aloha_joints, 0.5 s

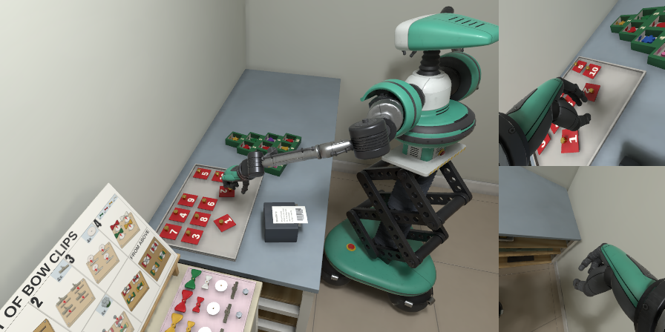R joints 19 61 43 132 77 -114 22, 364 -385 304, 0 0 -100, 100 -1 0, 10, tips 15 29 124, 15 65 126, 6 44 74, -10 40 66, -22 39 59. L joints 72 123 -91 87 143 -39 -51, 273 689 93, 3 -8 -100, -98 -18 -2, 24, tips 15 -28 124, 24 -66 125, 6 -66 125, -10 -40 66, -21 -39 60. Torso joints 190. Base. Camera -447 1177 928, 61 -46 -64, -60 -80 0
[1.260, 2.145, -1.583, 1.511, 2.500, -0.689, -0.884, 0.25, 0.015, -0.028, 0.124, 0.024, -0.066, 0.125, 0.006, -0.066, 0.125, -0.010, -0.040, 0.066, -0.021, -0.039, 0.060, 0.334, 1.066, 0.747, 2.307, 1.342, -1.994, 0.389, 0.11, 0.015, 0.029, 0.124, 0.015, 0.065, 0.126, 0.006, 0.044, 0.074, -0.010, 0.040, 0.066, -0.022, 0.039, 0.059, 0.190, 0.000, 0.000, 0.000]

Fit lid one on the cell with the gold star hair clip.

[1.184, 2.115, -1.610, 1.379, 2.413, -0.527, -0.584, 0.24, 0.015, -0.027, 0.125, 0.023, -0.066, 0.125, 0.006, -0.066, 0.125, -0.010, -0.040, 0.067, -0.021, -0.039, 0.059, 0.334, 1.066, 0.747, 2.307, 1.342, -1.994, 0.388, 0.11, 0.015, 0.029, 0.124, 0.015, 0.065, 0.126, 0.006, 0.044, 0.074, -0.010, 0.040, 0.066, -0.021, 0.040, 0.059, 0.190, 0.000, 0.000, 0.000]
